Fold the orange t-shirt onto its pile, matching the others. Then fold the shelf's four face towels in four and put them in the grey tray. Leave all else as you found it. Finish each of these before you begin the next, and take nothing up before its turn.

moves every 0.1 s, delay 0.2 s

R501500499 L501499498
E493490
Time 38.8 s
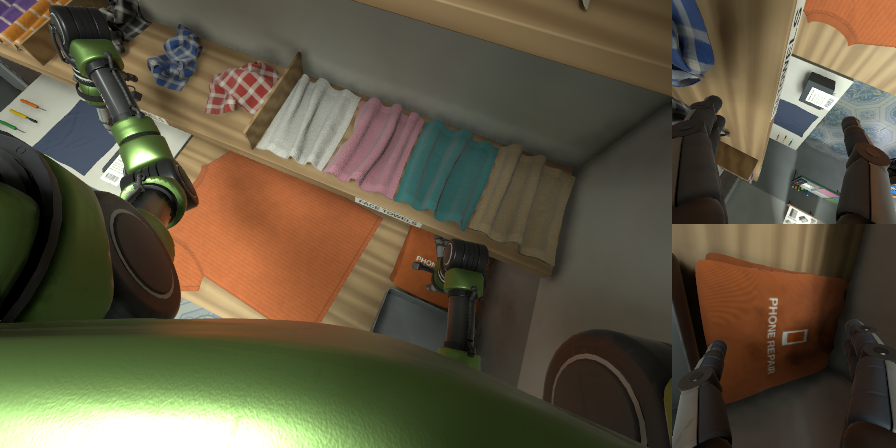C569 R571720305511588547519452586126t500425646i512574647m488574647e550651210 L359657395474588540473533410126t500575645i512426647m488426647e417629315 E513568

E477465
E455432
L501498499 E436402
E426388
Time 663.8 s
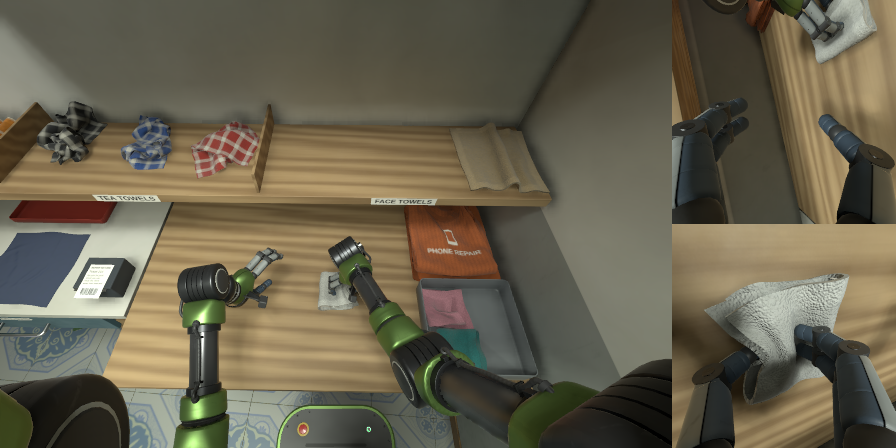C555 R501736352463593500407463501026t500476645i512519647m488519647e538651276 L454686345548554569469584456078t500548646i512453647m488453647e444657230 E500554

R499501498i500494499m500494499 L500500499
Rt500505500i500493499m500493499
R500502498t500499500m500493499
Ri500494500
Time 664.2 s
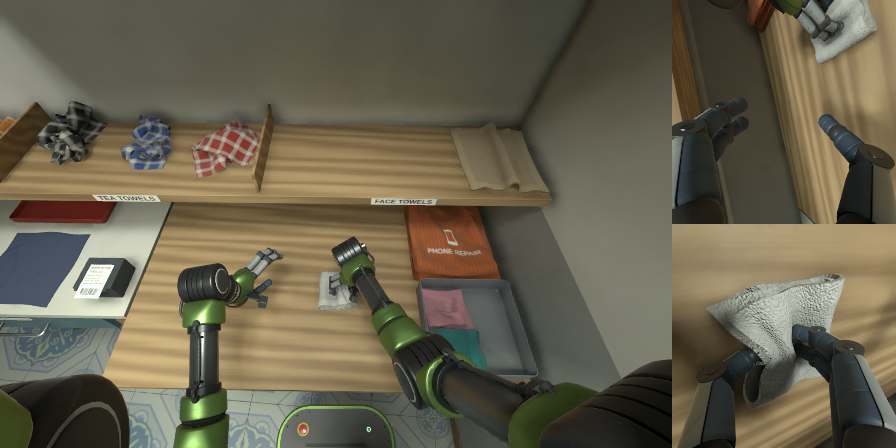C555 R501736352461592501408461501020t500478646i512515647m488516647e538651276 L454686345548554569469584456078t500548646i512453647m488453647e444657230 E500554

Ri500493499m500493499
Ri500493499m500492499
Ri500492499
Rt500501500i500496498m500496498
Rt500509498i500490496m500490496
Rt500517494i500484493m500484493
Rt500523491i500480491m500480491
hold
R501500498500500501500
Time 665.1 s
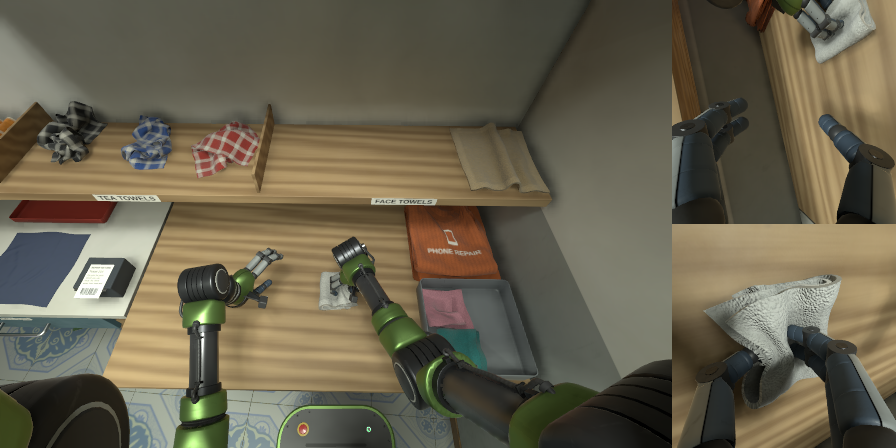C555 R501736352460592501408460501012t500481644i512509647m488511647e539651276 L454686345548554569469584456078t500548646i512453647m488453647e444657230 E500554

R502498498500500502500t500517493m500483492
R503494498500500504500
R503490498500499506500
R504485498500499509500
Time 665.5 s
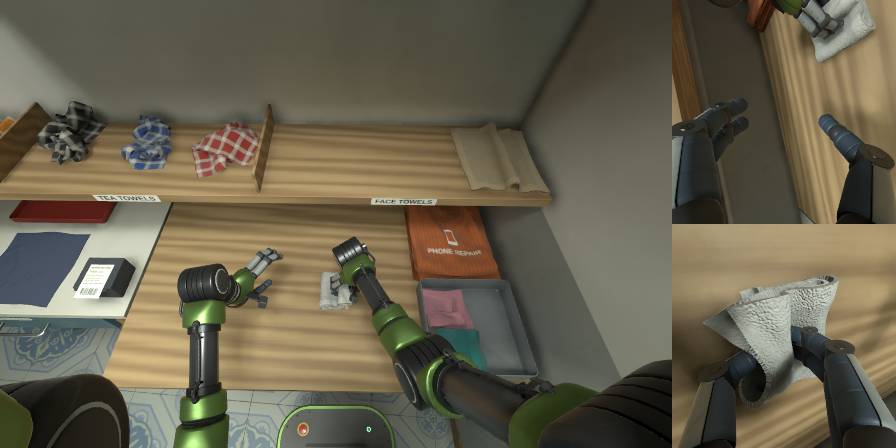C555 R501736351459591501409459501008t500483643i512507646m488509646e539651275 L454686345548554569469584456078t500548646i512453647m488453647e444657230 E500554

R505481499500500511500
R506478498500500512500
R507477497500500513500
R507478496500500512500
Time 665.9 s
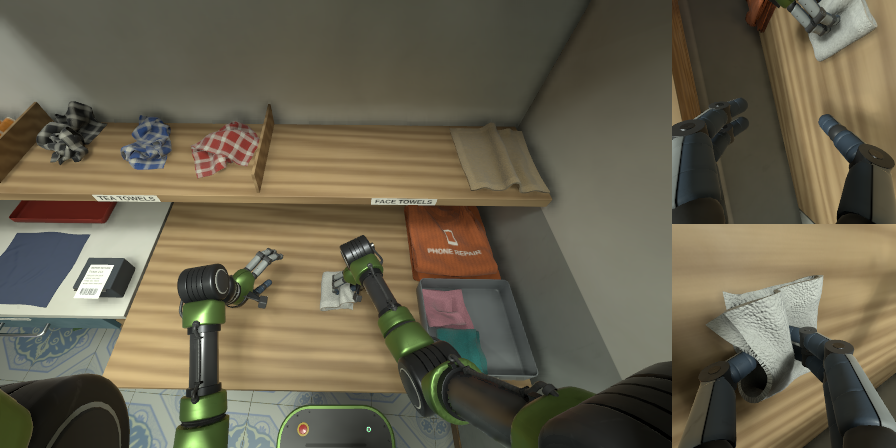C555 R501731351451587500413451501007t500484643i512507646m488508646e543653271 L454686345548554569469584456078t500548646i512453647m488453647e444657229 E500554

R507480495500500511500
R505483496500500509500
R505487496500500507500
R503491497500499505500
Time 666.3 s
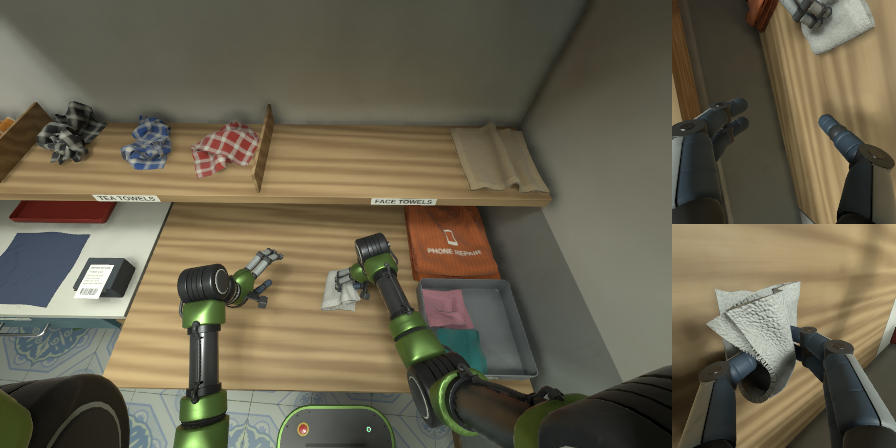C555 R503725350441581500419441501007t500484643i512507646m488509647e545654268 L454686345548554569469584456078t500548646i512453647m488453647e444657229 E500554

Rm500483492
R501498498
R501499499500500501500
hold
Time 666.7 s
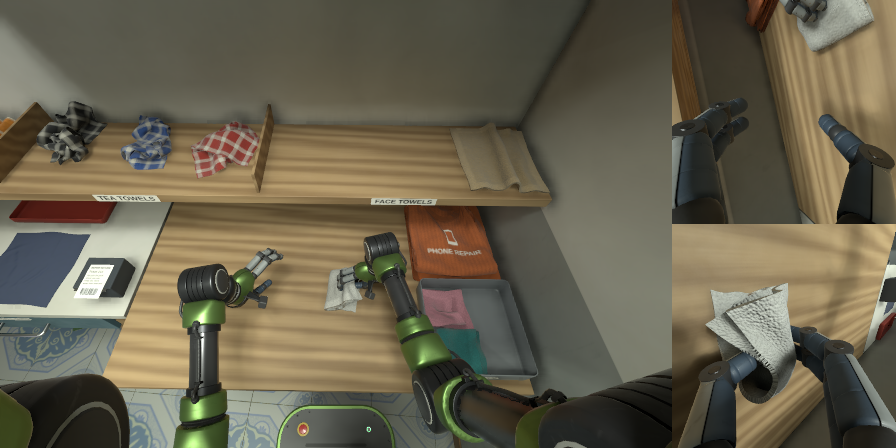C555 R504722349436577500423436501007t500484643i512507647m488509647e547655267 L454686345548554569469584456078t500548646i512453647m488453647e444657230 E500554

hold
hold
R499501499501500499500
R498503500501500498500
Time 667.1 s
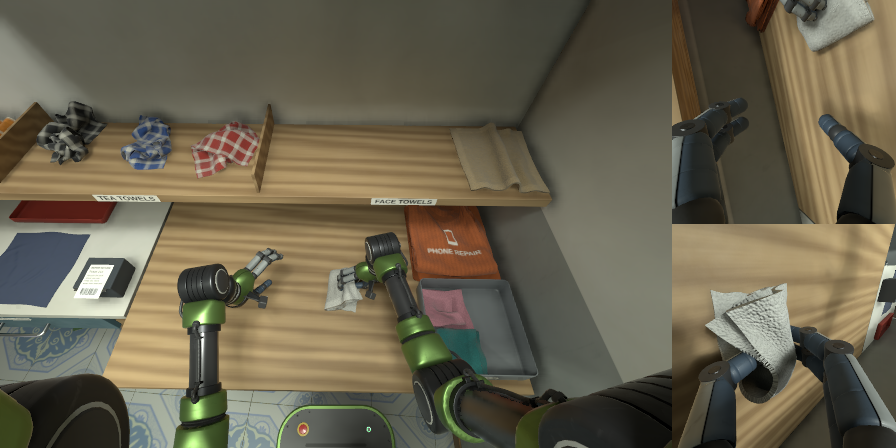C555 R504722349435576500424435501007t500484643i512507647m488509647e547655266 L454686345548554569469584456078t500548646i512453647m488453647e444657230 E500554

R497505500501500497500
R496507501500500496500
R495509502500500494500
R494511503501500492500
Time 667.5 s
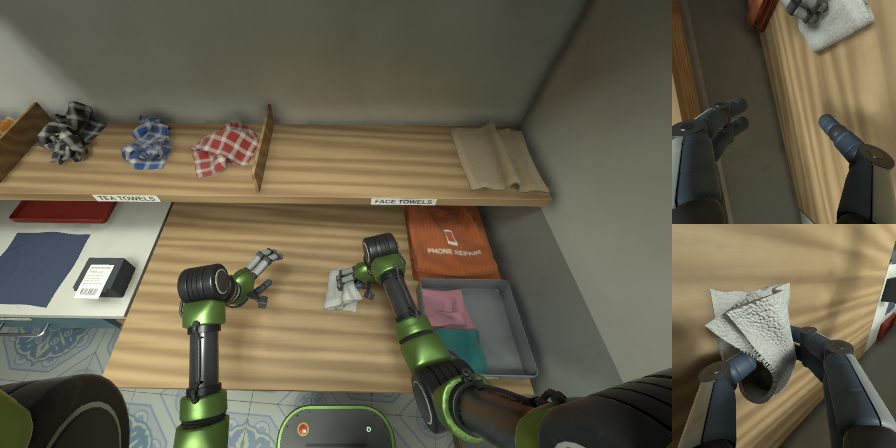C555 R503723350438578501422438501007t500484643i512507647m488509647e546655267 L454686345548554569469584456078t500548646i512453647m488453647e444657230 E500554

R494512502501500491500
R494514501501500491500
R494515501500501491500
R494514501500501491500
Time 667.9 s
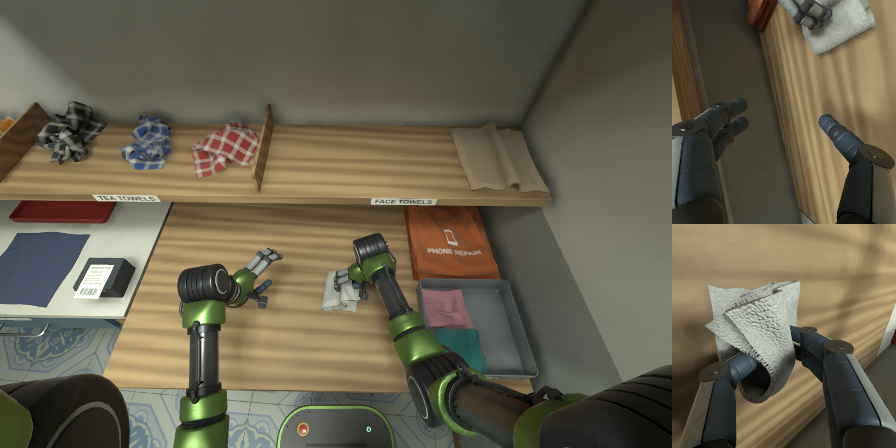C555 R502727351445583501417445501007t500484643i512507647m488508647e544654270 L454686345548554569469584456078t500548646i512453647m488453647e444657229 E500554

R495513501500500492500
R497511500500500493500i500484492
R498509500500500494500
R498507499
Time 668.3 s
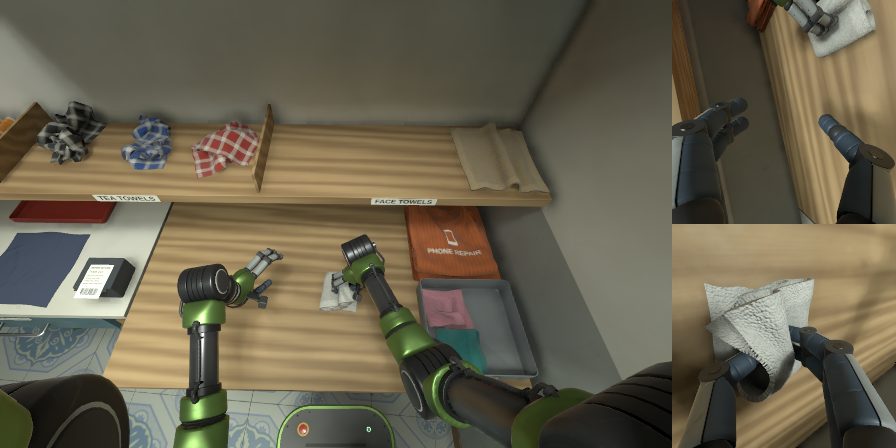C555 R500732351453588501412453501007t500483643i512507646m488508647e541652273 L454686345548554569469584456078t500548646i512453647m488453647e444657230 E500554

R499504499500500497500
hold
hold
hold
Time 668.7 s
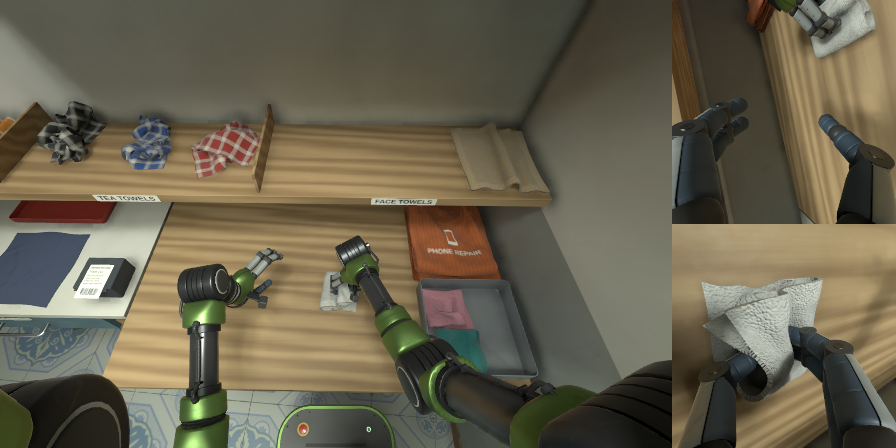C555 R500734351456590501410456501007t500483643i512506646m488508646e540652274 L454686345548554569469584456078t500548646i512453647m488453647e444657229 E500554

R502501499i500485493m500485493
R503502499500499500500t500504498i500499498m500498498
R504502499t500481503i500526502m500525502
R504502498500499499500t500465503i500544501m500540501
R504501498500500497500t500463501i500542500m500539500
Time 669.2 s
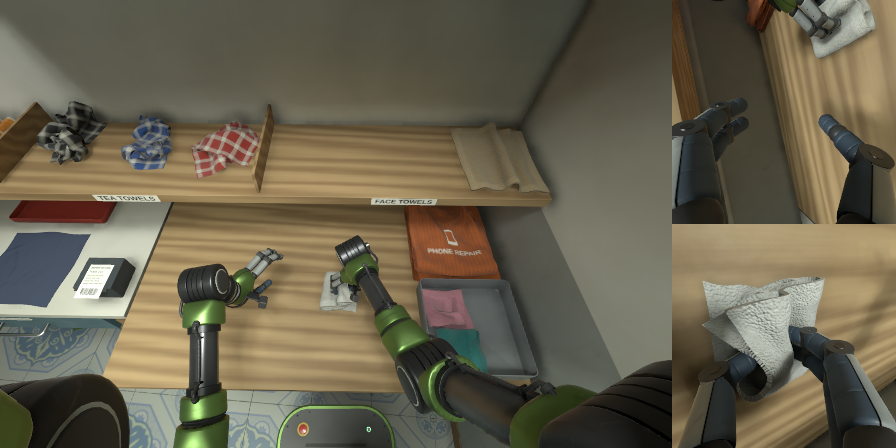C555 R500734351456590501410456501015t500480644i512512647m488513647e540652274 L454686345548554569469584456078t500548646i512453647m488453647e444657230 E500554

R504500499500500495500t500473499i500528498m500531497
R505502498500500493500t500476498i500512498m500514498
R506503498500500493500t500479498i500504499m500505499
R506503498499500493500t500480498
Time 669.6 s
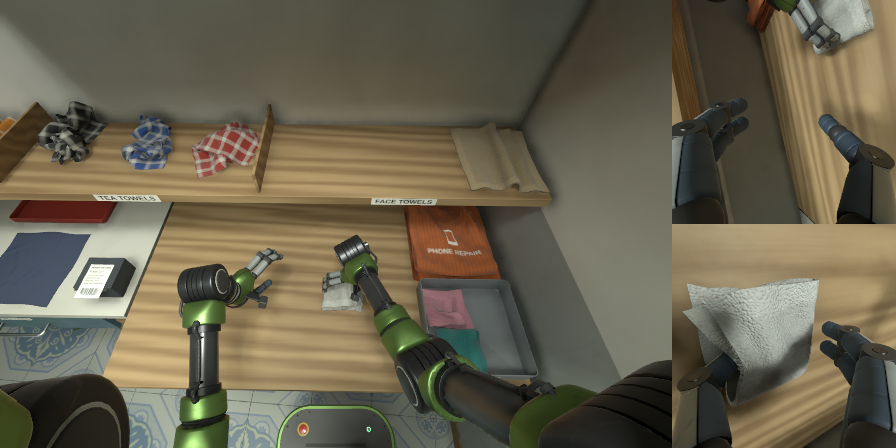C555 R501733352461592501408461501082t500454646i512552647m488553646e539651275 L454686345548554569469584456078t500548646i512453647m488453647e444657230 E500554

R506504498499500494500t500483497
R506504498499500495500t500486498
R506503498500500496500
R506502498500500496500t500493499
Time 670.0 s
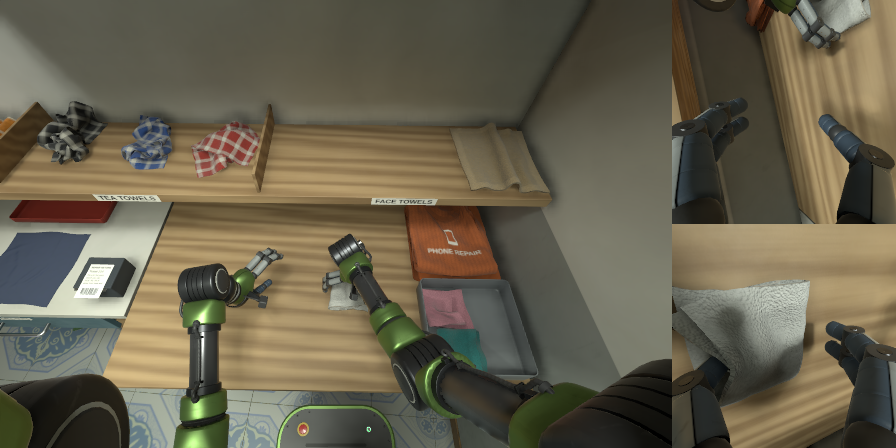C555 R503734352468595501405468501096t500441644i512553646m488554646e538651276 L454686345548554569469584456078t500548646i512453647m488453647e444657230 E500554

R505502498500500497500t500496500
R505502498500500497500t500499500
R505501498500500498500t500501501
R505501498500500498500t500502501
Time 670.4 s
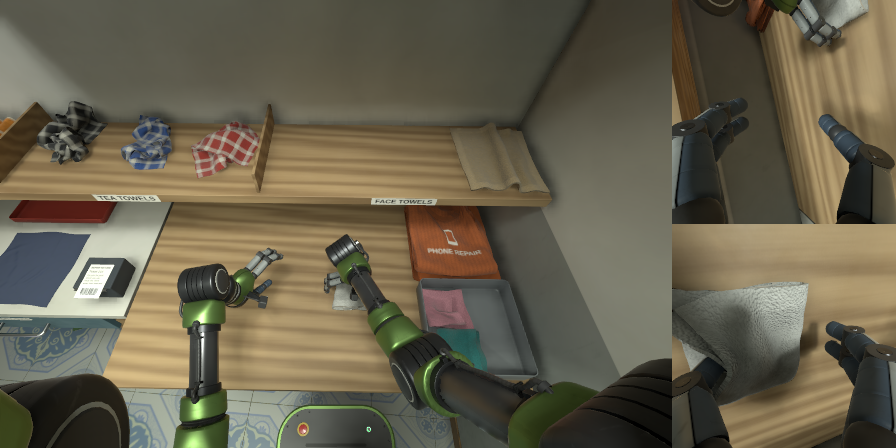C555 R504734352473596501404473501099t500438644i512553646m488554646e537651276 L454686345548554569469584456078t500548646i512453647m488453647e444657230 E500554

R505500499500500498500t500503501
R505500499500500498500t500503500
R505500499500500498500t500503500
R505500499500500498500t500502500
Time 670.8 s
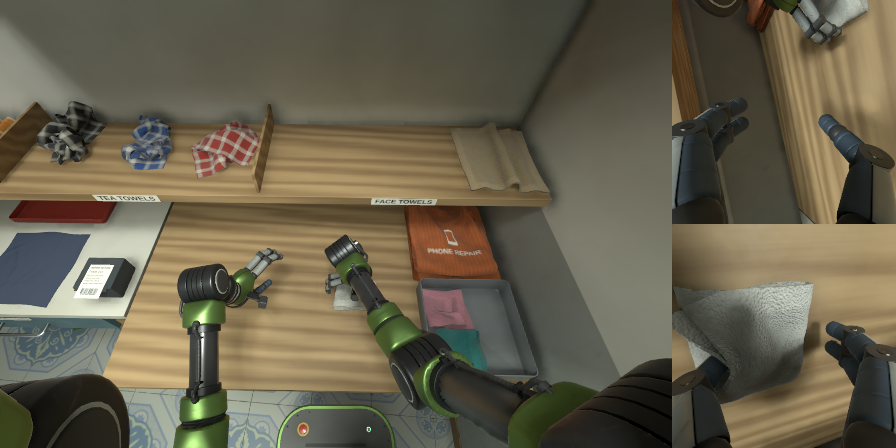C555 R506734351476597501403476501094t500442645i512553646m488554646e537651276 L454686345548554569469584456078t500548646i512453647m488453647e444657230 E500554

R505499499500500498500t500502500
R504499499500500498500
R504499499500500498500
R504499499500500498500
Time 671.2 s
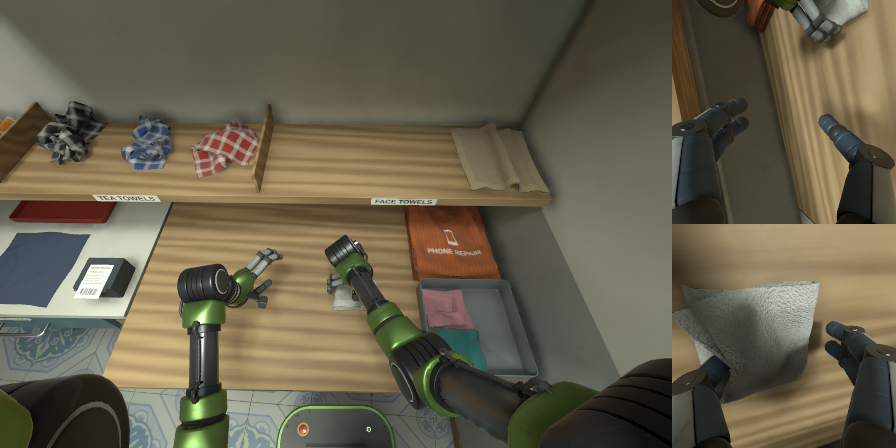C555 R507734351478598501402478501091t500445645i512553646m488554646e537651276 L454686345548554569469584456078t500548646i512453647m488453647e444657229 E500554

R504499499500500498500
R505499499
R505499499500500499500
R504499499500500499500
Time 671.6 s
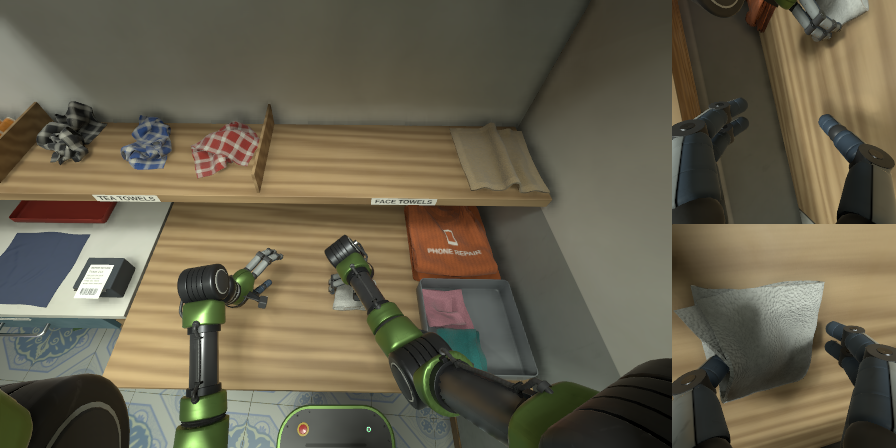C555 R508734351480598500402480501091t500445645i512553646m488554646e537651276 L454686345548554569469584456078t500548646i512453647m488453647e444657229 E500554

R503499499
hold
hold
hold
R502499499500500502500t500505500i500495500m500495500
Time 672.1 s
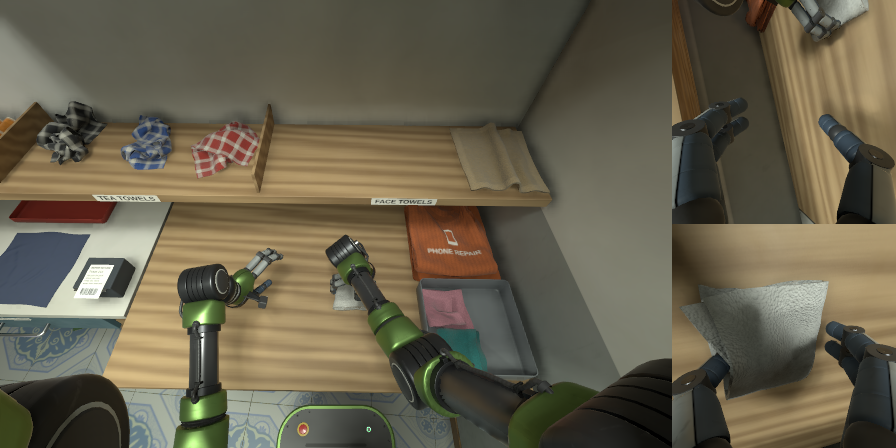C555 R509734351481598500402481501091t500445645i512553646m488554646e537651276 L454686345548554569469584456078t500548646i512453647m488453647e444657229 E500554

R504498499500501505500t500513500i500488500m500487500
R506497499500501508500i500488500m500487500
R507497499500500509500t500512500i500488500m500487500
R508497499500500509500t500512500i500488500m500488500
R507497500500500508500t500512500i500488500m500488500
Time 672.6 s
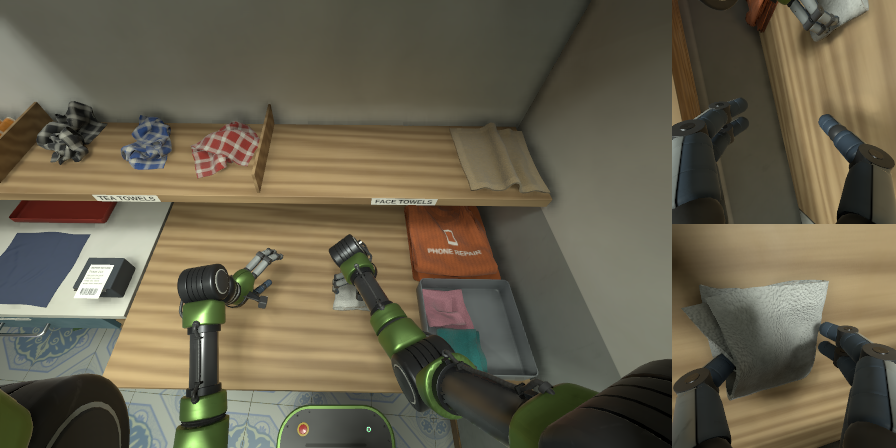C555 R511733351476597500403476502069t500457645i512543646m488542646e540652274 L454686345548554569469584456078t500548646i512453647m488453647e444657229 E500554

R507498499500500507500t500502500i500499500m500499500
R506499499500500506500t500509498i500493499m500493499
R506500499501500505500t500502500i500499500m500499500
R505500499501500505500t500509498i500492499m500493499
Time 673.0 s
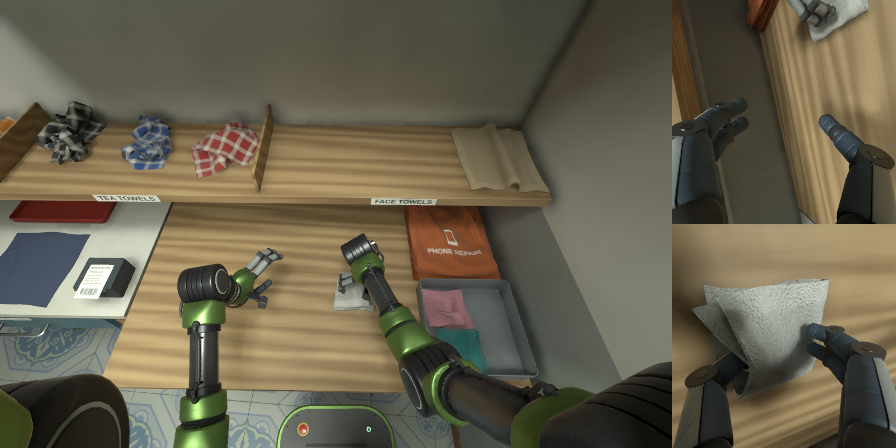C555 R512733351467595500405467502050t500466645i512533647m488533646e542653272 L454686345548554569469584456078t500548646i512453647m488453647e444657229 E500554

R505500499t500501501i500498501m500498501
R505500499500500502500t500505500i500496500m500496500
R505501499500500500500t500512497i500490498m500490498
R504501499500500498500t500498501i500499500m500500501
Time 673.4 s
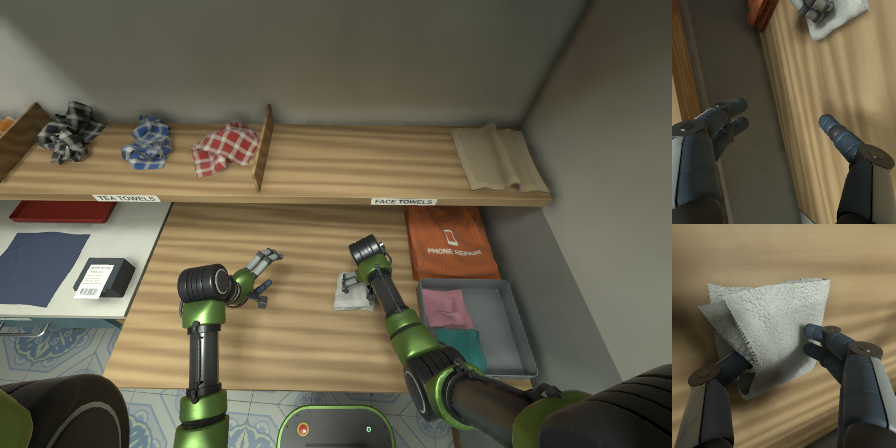C555 R514733351463593501407463501039t500472645i512528646m488528646e544653271 L454686345548554569469584456078t500548646i512453647m488453647e444657229 E500554

R503502499500500496500t500495501i500502500m500502500
R503502499500500493500i500505501m500505501
R502503499500500491500
R502503499500500489500
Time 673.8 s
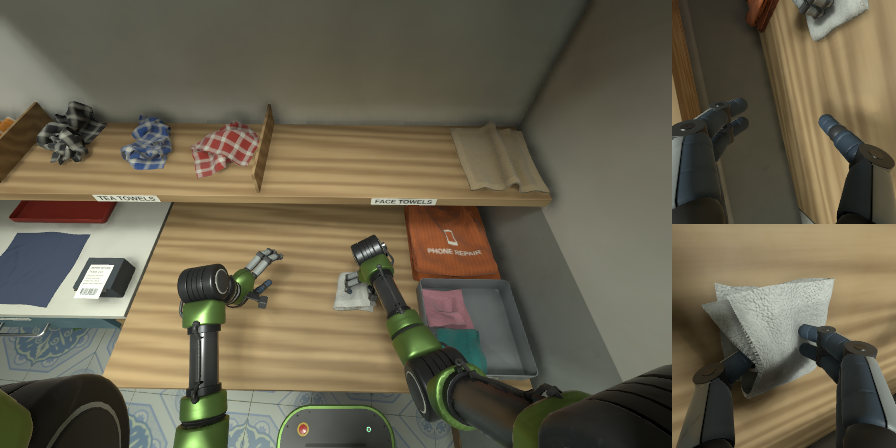C555 R515733351465594501406465501036t500473645i512526646m488526646e543653271 L454686345548554569469584456078t500548646i512453647m488453647e444657229 E500554

R501503500500500487500
R500503499500500486500
R499503500500500487500
R499503499500500489500
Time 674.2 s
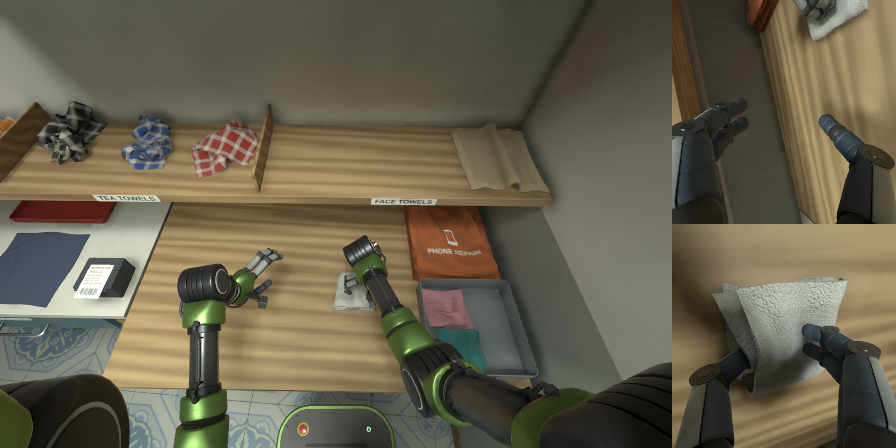C555 R516735351475597500403475501040t500471645i512528646m488528646e542652273 L454686345548554569469584456078t500548646i512453647m488453647e444657230 E500554

Rm500499500
R500500499500500496500
hold
Rm500498500
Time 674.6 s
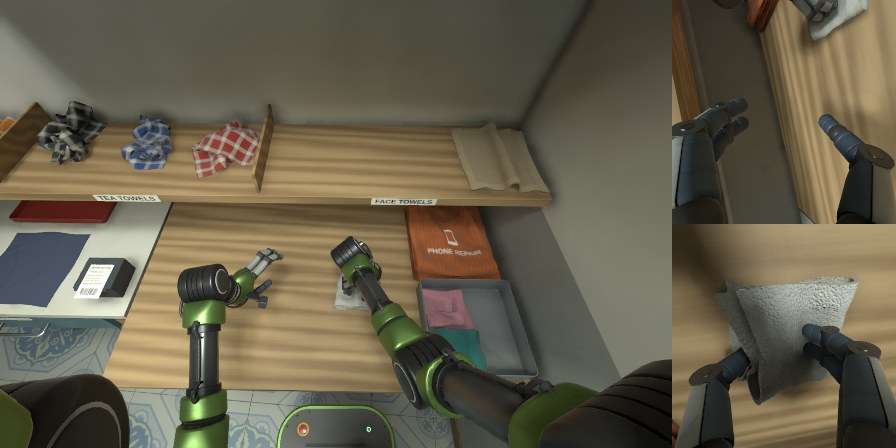C555 R516735351487599500401487501040t500471645i512528646m488529647e538651276 L454686345548554569469584456078t500548646i512453647m488453647e444657230 E500554

hold
hold
R501500499500500498500t500491500i500510500m500508500
R502500499500500497500t500483500i500521500m500519500
R503500499t500476500i500533499m500531499
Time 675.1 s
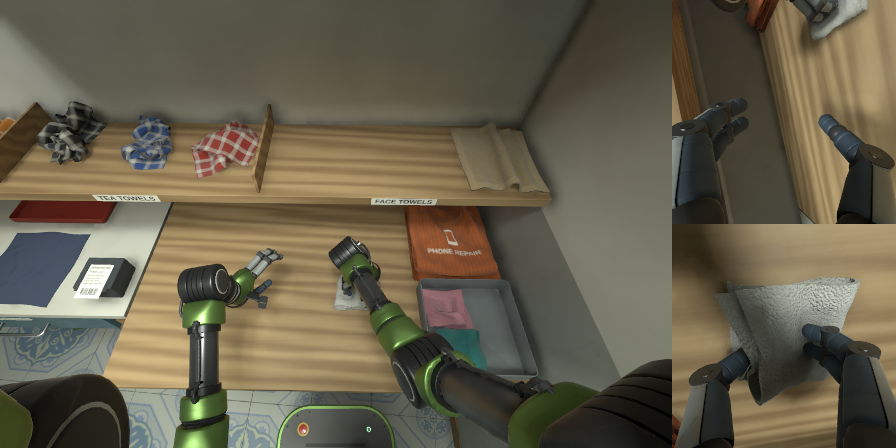C555 R516735351489599500401489501043t500470645i512529646m488529647e538651276 L454686345548554569469584456078t500548646i512453647m488453647e444657230 E500554

R503500499500500498500t500479500i500533497m500533497
R504500499500500498500t500487500i500526496m500526496
R504500499i500508499m500516497
R504499500i500494502m500498501
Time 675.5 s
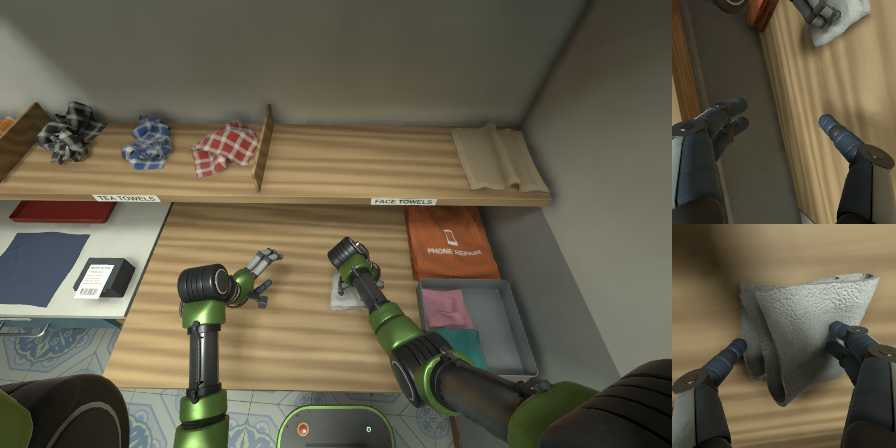C555 R517736351491600500400491501102t500445646i512564645m488563645e537650277 L454686345548554569469584456078t500548646i512453647m488453647e444657229 E500554

R505499500500500499500i500489503m500490503
R505499499i500490502m500488503
R505500499500500499500
R505500499500500499500i500497500m500495500
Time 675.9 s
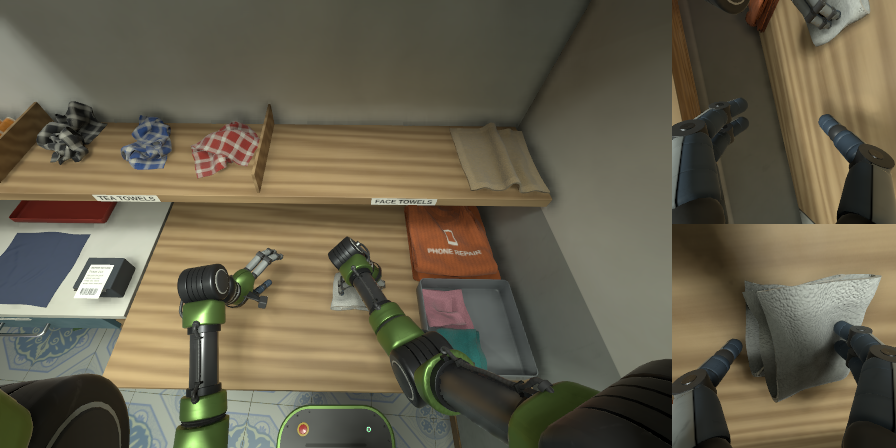C555 R518735351493600500400493501099t500444646i512558647m488560646e538650277 L454686345548554569469584456078t500548646i512453647m488453647e444657229 E500554

R505500499
R505499499500500499500m500497500
R505499499
R505500499
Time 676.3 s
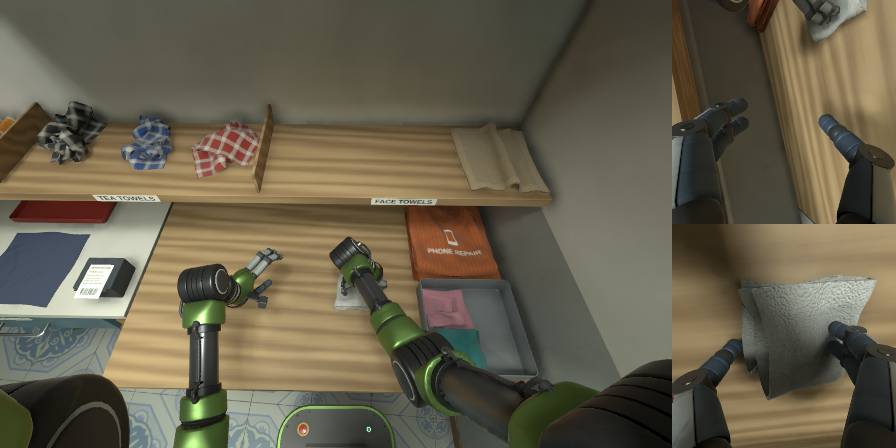C555 R520736351493600500400493501095t500444646i512556647m488556646e538651276 L454686345548554569469584456078t500548646i512453647m488453647e444657229 E500554

R505500499
R505500499
R505500499500500501500
R505500499
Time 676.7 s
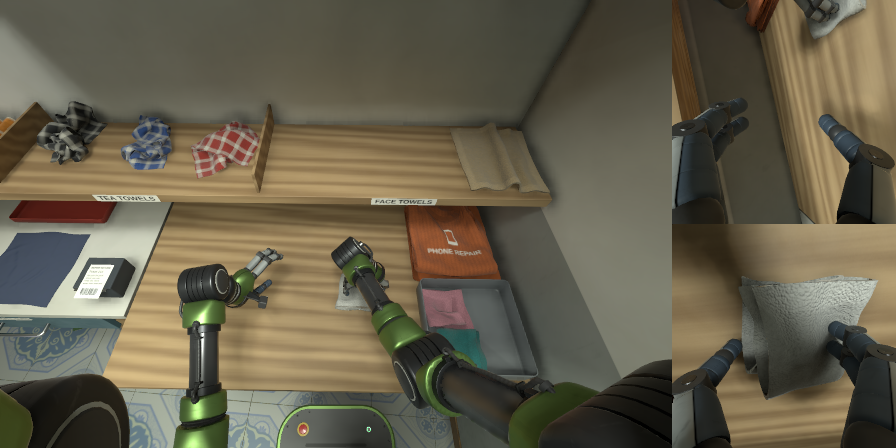C555 R521736351494600500400494501095t500444646i512556647m488556646e539651276 L454686345548554569469584456078t500548646i512453647m488453647e444657229 E500554

R504501499
R504501499500500501500
hold
hold
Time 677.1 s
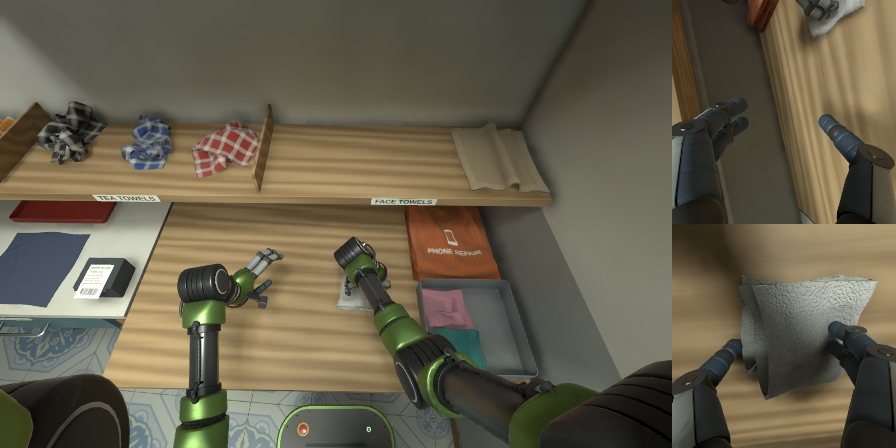C555 R522736351493600500400493501095t500444646i512556647m488556646e539651276 L454686345548554569469584456078t500548646i512453647m488453647e444657229 E500554

hold
hold
R501498499t500504500i500495500m500494500
R501497499
R502495499500500501500t500504500i500495500
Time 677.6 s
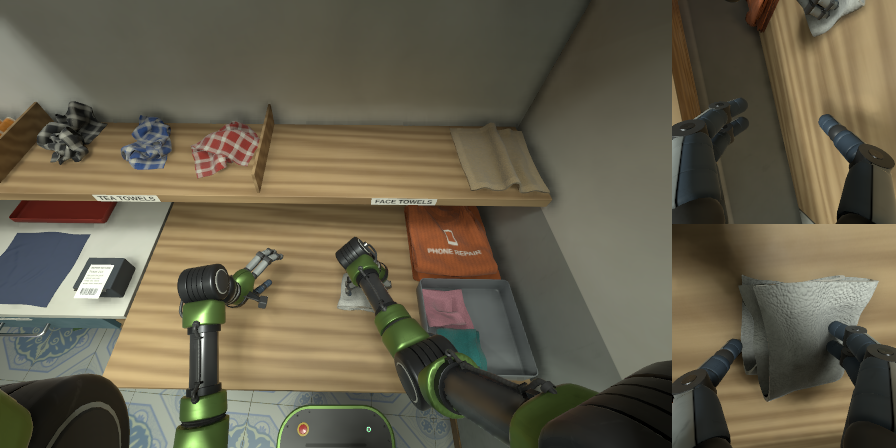C555 R523736351492600500400492501094t500444646i512555647m488555646e540651275 L454686345548554569469584456078t500548646i512453647m488453647e444657230 E500554

R502493499t500505500i500495500m500495500
R503491499i500497500
R504490499501500501500t500513500i500490500m500489500
R505490499501500502500t500503500i500497500m500497500
